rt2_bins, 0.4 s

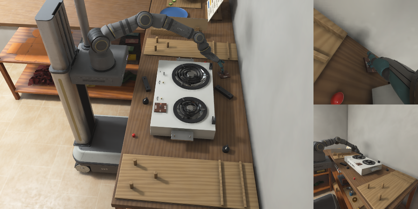R 691 83 11, 3 -1 -100, 90 -44 3, 2, tips 48 86 63, 19 99 100, 3 102 102. Base. Camera 472 -1242 1140, -6 67 -74, 100 8 0

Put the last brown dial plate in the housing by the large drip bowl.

0 121 137 140 128 130 128 255 128 128 128 128 128 128 129 127 128 128 128 128
